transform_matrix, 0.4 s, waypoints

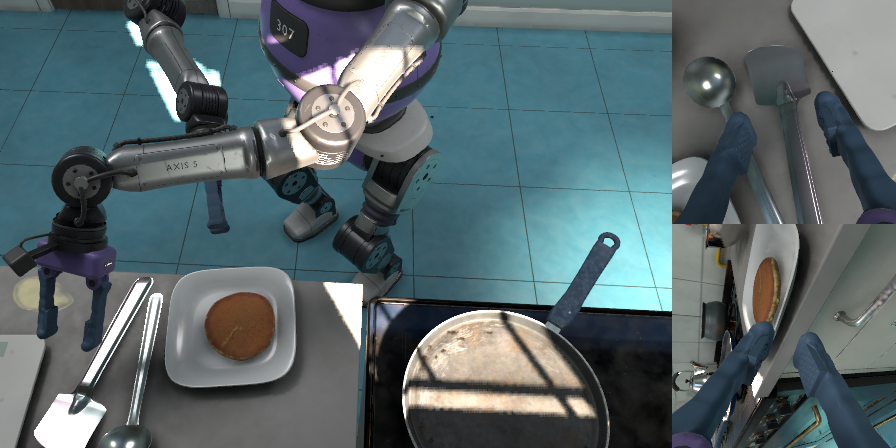R 522 257 45, 48 80 -35, -18 -30 -94, 18. L 785 313 109, 58 38 -72, 54 -84 0, 48. Camera 733 786 829, -37 -42 -83, -75 66 0
right matrix: 0.859 -0.176 0.481 0.522 -0.512 -0.303 0.804 0.257 0.004 -0.937 -0.351 0.045; gripper: 0.018
left matrix: 0.603 0.543 0.585 0.785 0.391 -0.840 0.377 0.313 0.696 0.001 -0.718 0.109; gripper: 0.048

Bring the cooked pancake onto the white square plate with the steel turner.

right matrix: 0.860 -0.178 0.479 0.520 -0.511 -0.303 0.805 0.254 0.002 -0.936 -0.351 0.047
left matrix: 0.604 0.544 0.582 0.777 0.390 -0.839 0.378 0.305 0.694 -0.001 -0.719 0.130
